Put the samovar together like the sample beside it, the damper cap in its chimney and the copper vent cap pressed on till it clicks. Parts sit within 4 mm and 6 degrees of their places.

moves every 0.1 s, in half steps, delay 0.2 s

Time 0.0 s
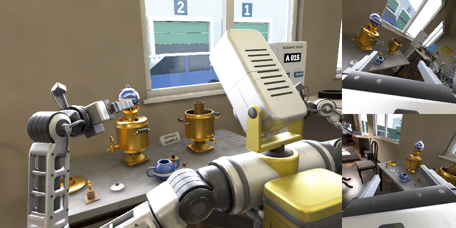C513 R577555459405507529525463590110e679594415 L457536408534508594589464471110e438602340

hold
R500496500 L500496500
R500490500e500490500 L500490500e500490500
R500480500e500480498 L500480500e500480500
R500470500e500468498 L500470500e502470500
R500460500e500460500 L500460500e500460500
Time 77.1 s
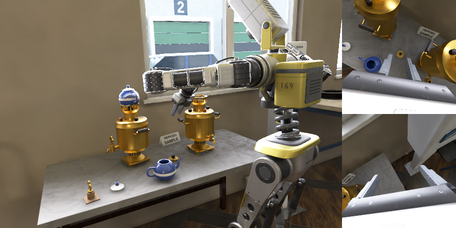C513 R657532629495583556600501507110e709532568 L503572549462582543575500567036e483522469

L498500500 B504500471
L498500498 B503500477
R500500500 B503500483
R498500502 B502500488
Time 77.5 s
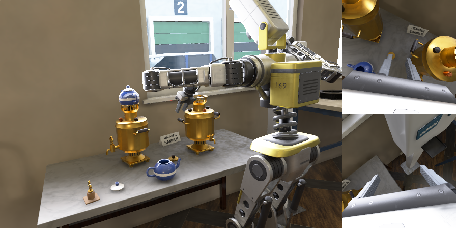C513 R670532625501583556600501497110e715532560 L509572561466582547581500559036e481522482

hold
L498500498
hold
L500500500
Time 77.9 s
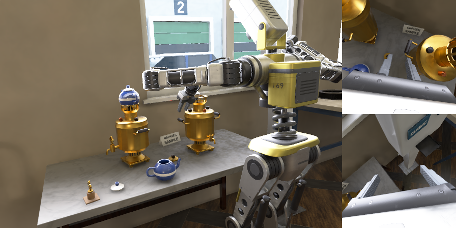C513 R674532624503583556600500494110e716532558 L511572565468582548583500556036e480522485

hold
hold
hold
L477492485500490500500
L450486468502480500500
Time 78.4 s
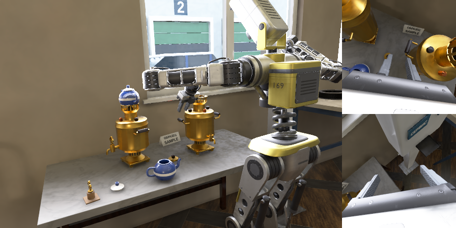C513 R674532624503583556600500494110e716532558 L511572564468582548583500556036e480522485

L424482457502472500500
L409482449502466502503
L403486448502462502500
L405492448500462502503
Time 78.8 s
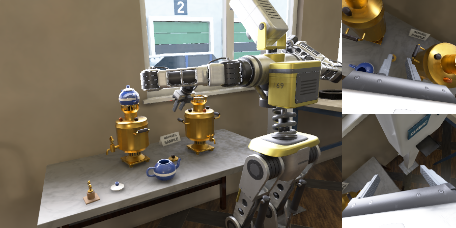C513 R674532624503583556600500494110e716532558 L499569557460581542572500569036e479521473

L404498450500462502500
L404504454500462502504
L406512455500462500500e502492464
L408520453500460500505
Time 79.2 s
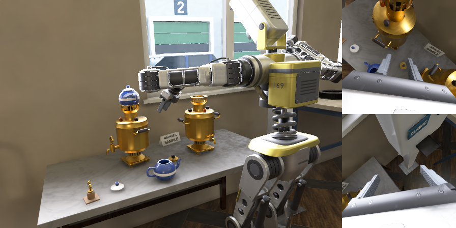C513 R674532624503583556600500494110e716532558 L478567546449580530550500587047e480520462

L408526453502460502500
L410532454500462502505
L410540452500462500500
L415546449500464500504
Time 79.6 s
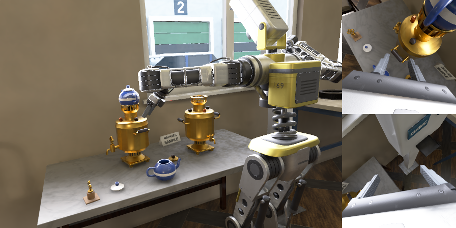C513 R674532624503583556600500494110e716532558 L458572535442580514522500597057e481520456

L418552445500464500500
L423556442500464498500
L429560439500466498500
L434562436500468498500
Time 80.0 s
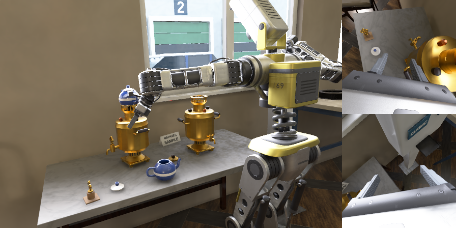C513 R674532624503583556600500494110e716532558 L440583523441581497495500600061e481522455

L439564431500470498500
L444564428500472498500
L449564425500474498500
L454564422500476498500
